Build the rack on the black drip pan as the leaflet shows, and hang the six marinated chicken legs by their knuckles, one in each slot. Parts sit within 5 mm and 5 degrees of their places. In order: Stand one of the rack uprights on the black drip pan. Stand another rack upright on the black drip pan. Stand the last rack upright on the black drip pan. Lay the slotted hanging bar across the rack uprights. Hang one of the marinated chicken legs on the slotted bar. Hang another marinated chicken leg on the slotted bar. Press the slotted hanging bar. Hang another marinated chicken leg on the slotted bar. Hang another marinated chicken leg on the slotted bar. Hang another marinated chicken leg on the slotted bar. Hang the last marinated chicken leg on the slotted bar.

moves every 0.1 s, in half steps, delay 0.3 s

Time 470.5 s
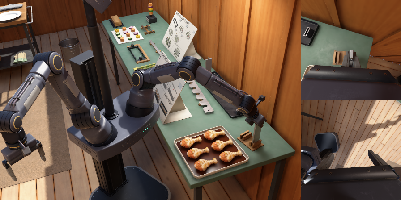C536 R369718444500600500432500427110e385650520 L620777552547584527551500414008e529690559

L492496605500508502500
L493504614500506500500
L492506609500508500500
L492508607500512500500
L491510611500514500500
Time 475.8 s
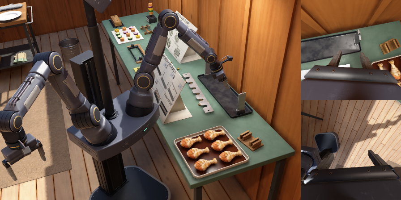C536 R369718444500600500432500427110e385650520 L590765629545589500499500400066e509657628

L456512553503538513500
L459518550505538514500
L463520551505538512500
L467524550506536510500
L472528549508534510500
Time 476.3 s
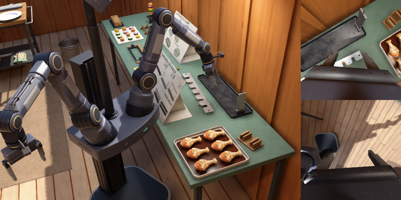C536 R369718444500600500432500427110e385650520 L576766643532594488466500406080e504657633

L471532551510536511500
L473536549508536510500
L473540551508536510500
L475544551510536509500
L472548555510536509500
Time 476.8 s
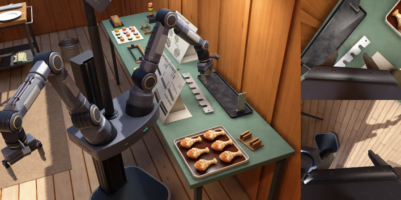C536 R369718444500600500432500427110e385650520 L568773656518597486437500422080e508661638

L470550556511536507500
L469552558511534505500
L468554556511534505500
L471554552513534505500
L472552545513534505500
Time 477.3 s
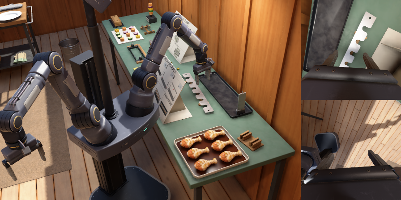C536 R369718444500600500432500427110e385650520 L561785670506599490415500448080e515669646

L483538529510526502500
L490524516506516501500
L495512505504508501500
hold
hold
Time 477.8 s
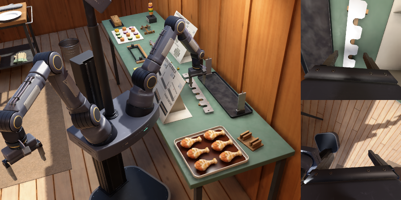C536 R369718444500600500432500427110e385650520 L554799682500600498403500475080e519677653

L500498500
hold
L500508500
L498520500
L498536500
L498548500500500498500
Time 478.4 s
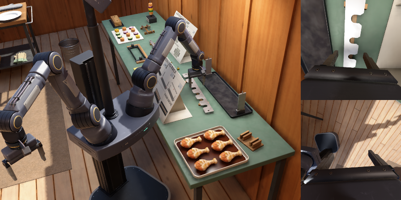C536 R369718444500600500432500427110e385650520 L554800683500600500402500478080e520678654

L500544500
L500530500500500498460
L500516500500500500460
L499508498500500500460
L499502498500500500460
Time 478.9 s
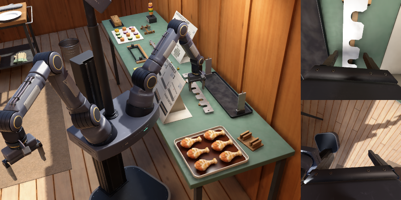C536 R369718444500600500432500427110e385650520 L554810683500600500402500478080e523684657

L498498500500500500460
L500498500500500500490
L500498500500500500490
L500498500500500500490
hold
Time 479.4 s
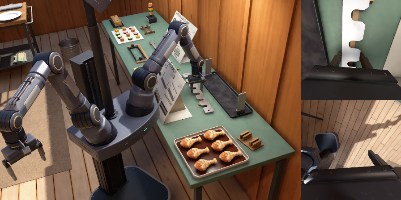C536 R369718444500600500432500427110e385650520 L554812683500600500402500478056e524686658

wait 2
L498484500
L500466500
L507438498
L517412496500498500500
L535404492
L550408490500496500500
L557410487500496500500
L554406491500496500500
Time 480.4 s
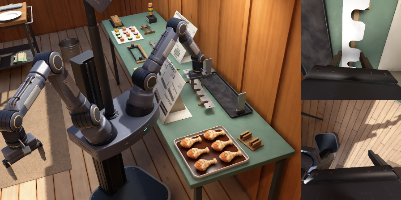C536 R369718444500600500432500427110e385650520 L556801683500600500402500478056e521679654

L554410489
L559416488500496498500
L574432485
L585448482500498500500
L591476481500498500500
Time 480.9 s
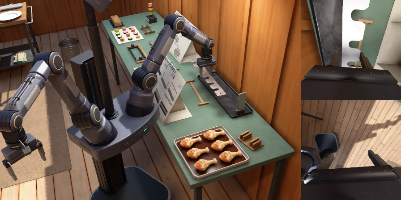C536 R369718444500600500432500427110e385650520 L570778680499600500403499475056e518671646

L587496482
L563508487500498498500
L537510493
L515506498
hold
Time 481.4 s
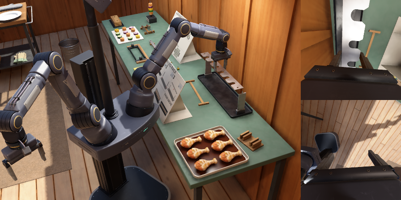C536 R370718444500600500432500427110e385650520 L592768675500600500404500472056e527678644

hold
hold
hold
hold
L498502501
L496510501500500502500
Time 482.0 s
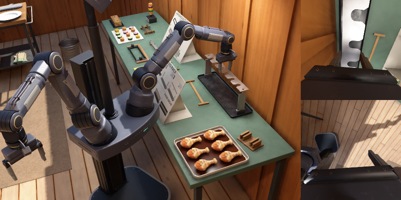C536 R370718444500600500432500427110e385650520 L597770674500600500404500471056e531682644

L496518501
L498520500
L498518500
L496518499500500498520
L496510499
hold
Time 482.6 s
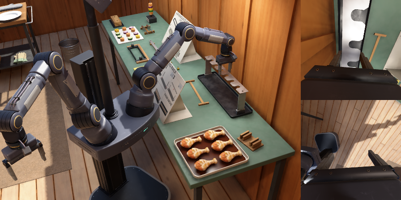C536 R370718444500600500432500427110e385650520 L597774674499600500404499471056e532684645

hold
hold
hold
L498482500
L499466496500498500500
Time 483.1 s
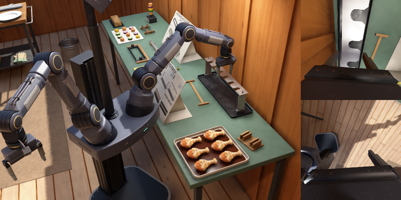C536 R369718444500600500432500427110e385650520 L597777674500600500404500471076e533684645

L498454477500488498500
L493458453501478496474
L486472422501470496500
L483490403501464496500
L480502396503462497500
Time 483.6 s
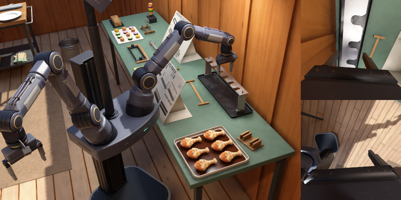C536 R370718444500600500432500427110e385650520 L597771671501600500406501466076e531681643

L480506398503462497500
L479510400503462495500
L480512406503460495500
L480516415503462497500
L480518421505462497500
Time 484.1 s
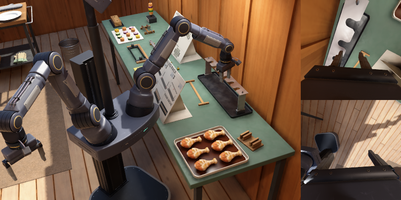C536 R369718444500600500432500427110e385650520 L592770646504600503422505437050e525670632

L479520425505462497500
L480524423505460497500
L481528425505460497500
L483532426504462499500
L484534422504462499500
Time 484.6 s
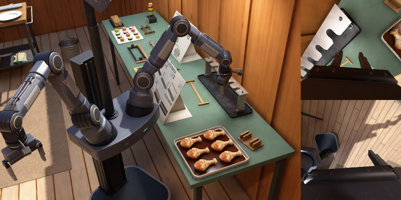C536 R369718444500600500432500427110e385650520 L587775624506599509449511415050e524665622

L484538416504460499500
L483540409504460499500
L485540404504462499500
L485540402506462499500
L486540400506464499500
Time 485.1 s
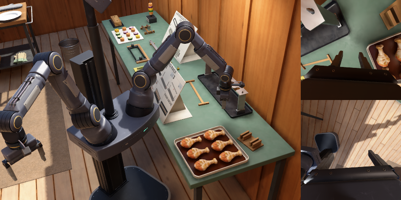C536 R369718444500600500432500427110e385650520 L583784603503599516482516403050e529668608

L486540408504464499500
L489536421504466499500
L492526449504472501500
L496514474502482500500
L498506493
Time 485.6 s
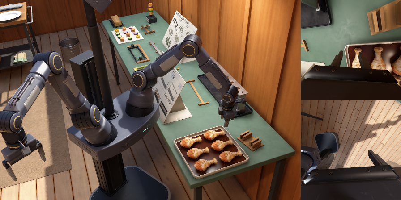C536 R369718444500600500432500427110e385650520 L579795577497598521515521403050e534676587

L499502498498498500500
hold
L500498502
hold
hold
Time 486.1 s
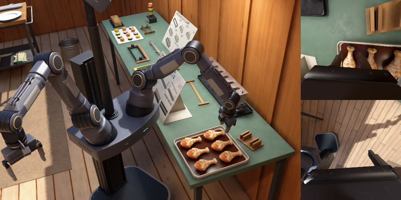C536 R369718444500600500432500427110e385650520 L578798572494597522526523406050e535681580

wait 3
L499512506
L498526510
L497542512
L497548514
L497544512
L498534510500500500460
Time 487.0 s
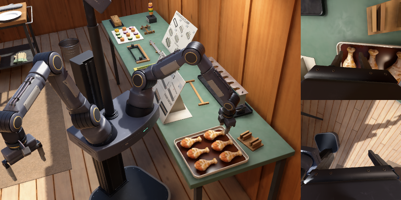C536 R369718444500600500432500427110e385650520 L578802573494597522525522406050e537682580

L499518506500500500460
L499508504500500500460
L498500501500500500460
L498500501500500500490
L500500502500500500490
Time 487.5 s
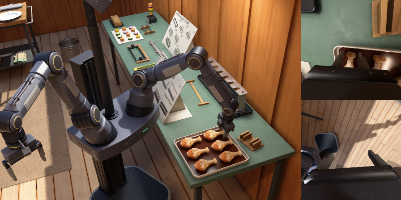C536 R369718444500600500432500427110e385650520 L578811575494597522525523406036e540689579

L500500502500500500490
L500500502500500498490
hold
hold
hold
L498484501498500500508
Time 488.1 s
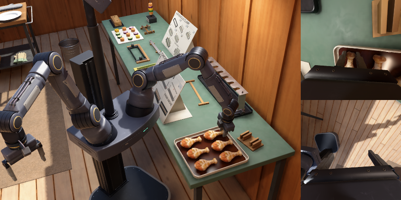C536 R369718444500600500432500427110e385650520 L578811575494597522525523406031e540689578

L494464501
L488438497498500500500
L483420496496500499508
L477410494490500498500
L468412494484500496508
L459418490477500494500
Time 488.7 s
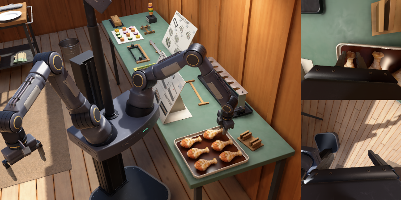C536 R369718444500600500432500427110e385650520 L576804575495598521525522406032e537683580

L454420493473502493500
L464436528478512497500
L481456569490522500500
L496472598496526501500
L502482608500526500500
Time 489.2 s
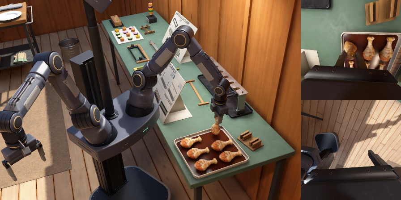C536 R369718444500600500432500427110e385650520 L568782572500600505526505403033e523664595

L503486614500526500500
L501488612500526500500
L501490612500524500500
L503492614502526500500
L504492610502526500500
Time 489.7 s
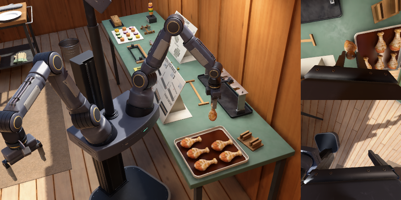C536 R369718444500600500432500427110e385650520 L566774596500600500504500400033e516658613

L504494610502526500500
L503494612500526500500
L503496612500528500500
L503498614500528498500
L503500612500530498500
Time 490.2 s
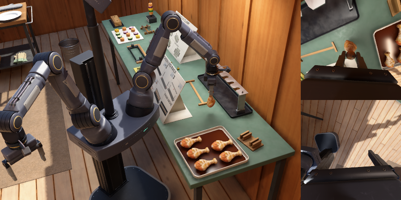C536 R369718444500600500432500427110e385650520 L567773625500600500481500402033e513658623

L501502612500530500500
L500502609502532500500
L499500611502532500500
L499498613500530498500
L499496611500530498500
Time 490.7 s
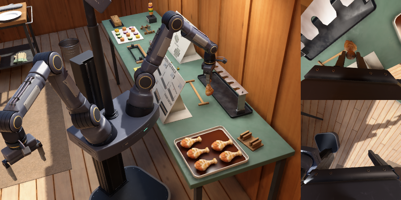C536 R369718444500600500432500427110e385650520 L569772654500600499456499410033e516662630

L500496607502528500500
L502496610502528500500
L504496610500528500500
L506498609500528498500
L507500598500524498500
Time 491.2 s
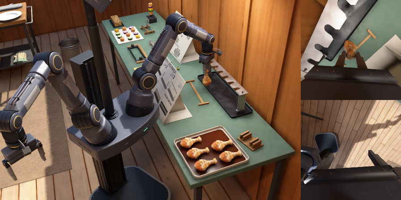C536 R369718444500600500432500427110e385650520 L569772683500600500434500425033e521670640

L504502577500520498500
L503500548502512499500
L501498523502506500500
L499498506
hold
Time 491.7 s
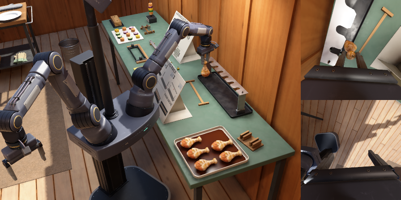C536 R369718444500600500432500427110e385650520 L571773709500600499418499442033e525683654

hold
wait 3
L499496496
hold
hold
hold
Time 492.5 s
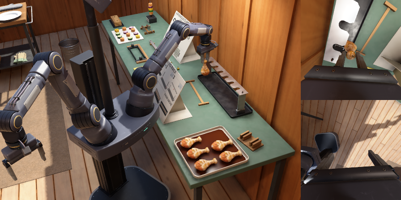C536 R369718444500600500432500427110e385650520 L571773712500600500417500444033e526686655

L512500503498500500490
L527500507496500501500
L541502510495500503500
L546502513496500501500
L542502512
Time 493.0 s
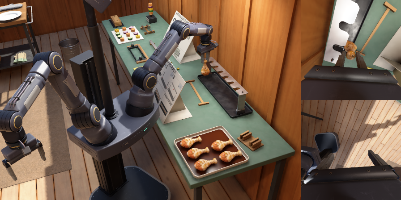C536 R369718444500600500432500427110e385650520 L572772712500600500417499444033e526686655

L533502510500500500490
L517504504500500500490
L506506501500500500514
L498504501
L498500500
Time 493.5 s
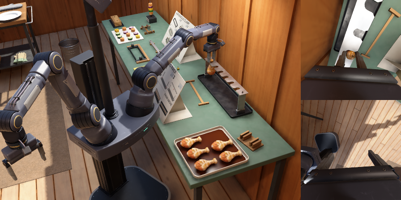C536 R369718444500600500432500427110e385650520 L583773715498600496417496445031e532701660

hold
hold
hold
L498482500
L499466494500498500500
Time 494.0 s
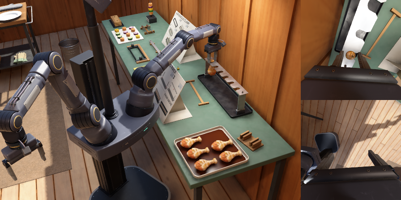C536 R369718444500600500432500427110e385650520 L584775715498600496417496445045e532703661

L500456465502490499500
L502460433503482497500
L503470404503476497500
L502488393503476497505
L504500384503476497500
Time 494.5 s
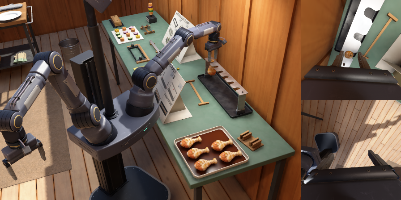C536 R370718444500600500432500427110e385650520 L584768711499600497420497441045e532698659

L501504387502476499500
L503508387502476499500
L503510387505476497500
L501512387505476497500
L501514389502476499500
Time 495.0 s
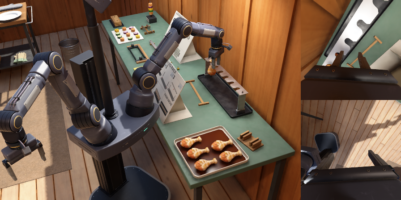C536 R369718444500600500432500427110e385650520 L585767682502600500435502424050e527676641

L501520387502474499500
L502524391504472499500
L502528391504472499500
L500532393504470499500
L499534397504470499500
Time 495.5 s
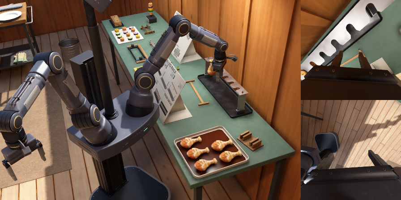C536 R369718444500600500432500427110e385650520 L586771653504600505453506412050e524667629

L500536393507470498500
L499536395507470498500
L498534392504472499500
L498532392504472501500
L500528393504474501500
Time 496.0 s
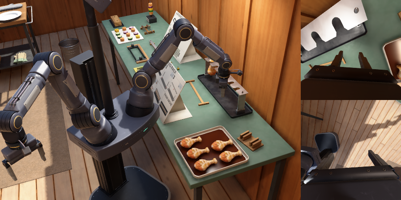C536 R369718444500600500432500427110e385650520 L586780625504599511478512403050e528667615

L499526395504474499500
L498524392504476499500
L498522392504476501500
L500522393504476501500
L500522393504476501500
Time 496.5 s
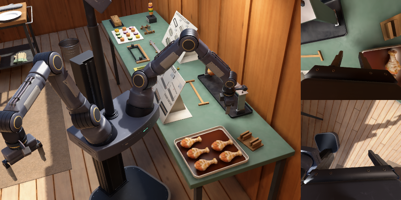C536 R369718444500600500432500427110e385650520 L585789596500599516503516401050e532672595

L499522388504476501500
L500520393504478501500
L500520399502478500500
L498516425502482500500
L497512454502486500500
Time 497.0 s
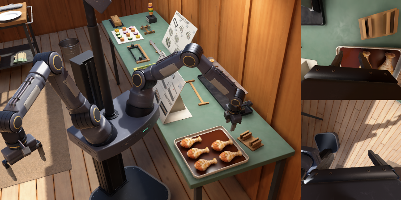C536 R369718444500600500432500427110e385650520 L585794567495598520524521405050e534682575

L499506479
hold
hold
L500498502
hold
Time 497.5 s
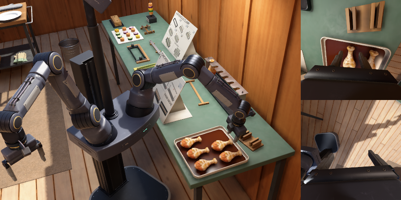C536 R369718444500600500432500427110e385650520 L585798553492597522535523409050e534691564

hold
hold
L501500504
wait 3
L497510503
L496524507
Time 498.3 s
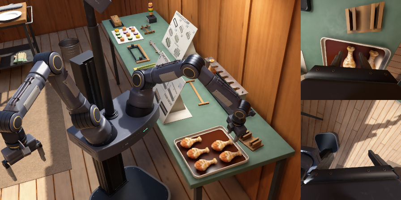C536 R369718444500600500432500427110e385650520 L585798553492597521535523409050e534691564

L495540511
L495550513
L495546513
L496532509498498500460
L497518505498500500460
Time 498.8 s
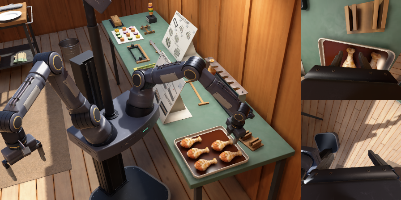C536 R369718444500600500432500427110e385650520 L585804554492597521535523409050e535694564

L499508504500500500460
hold
L500500502500500500466
hold
hold
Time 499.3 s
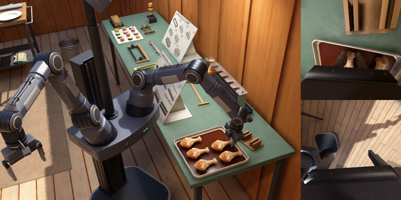C536 R369718444500600500432500427110e385650520 L584811555492597521535522409033e537698563

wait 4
L498482501500500500508
L494462501
L490436498498500500500
L484420496494500499508
L477412492489500495508
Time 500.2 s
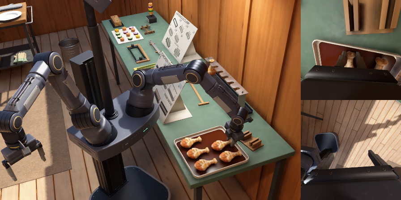C536 R369718444500600500432500427110e385650520 L584810556492597521535523409031e537697563

L468412488483500494500
L458412486477502492508
L454420493475504492500
L468438531481512493500
L483460576490522498500
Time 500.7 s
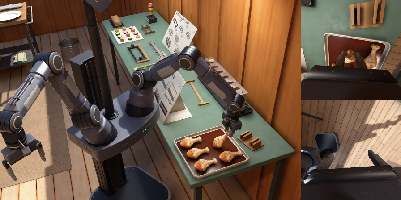C536 R369718444500600500432500427110e385650520 L579790553495599513536514408033e528679570

L497478604498528500500
L500484615500530500500
L501488614501528502500
L501488614502526500500
L501490614500526500500
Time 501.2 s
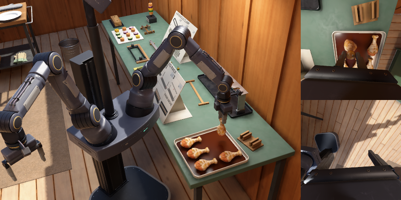C536 R369718444500600500432500427110e385650520 L573776565501600500522499402033e520663589

L501492612500528500500
L502492616500528500500
L502494616500528500500
L501494614500528500500
L501496612502530500500
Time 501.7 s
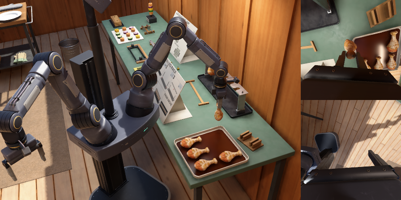C536 R369718444500600500432500427110e385650520 L573773594500600499497499400033e519660607

L500498615502532499500
L500500615500532500500
L501500612500532500500
L501500614502532500500
L498498615502534499500
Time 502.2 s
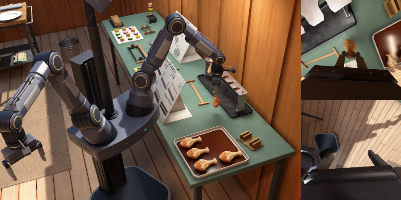C536 R369718444500600500432500427110e385650520 L574773624500600500471500404033e518660619

L498496615500534498500
L499496613500532500500
L499496611500530500500
L501494612500530500500
L501496614500530498500
